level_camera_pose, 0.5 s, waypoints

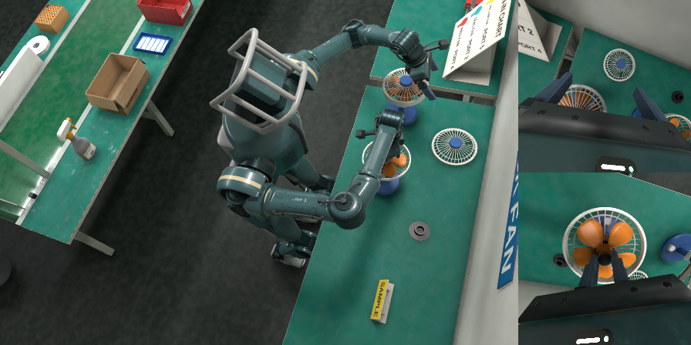R 173 1257 660, 1 100 1, -10 -1 100, 23. L 346 1188 878, 49 86 -12, -23 0 -97, 110. Base. Camera 1463, -18 88 44, 98 20 0
R543814415501600501490499600023 L586797470549586488477500403110 B500500500

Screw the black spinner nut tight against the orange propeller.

R543815415501600501579498562014
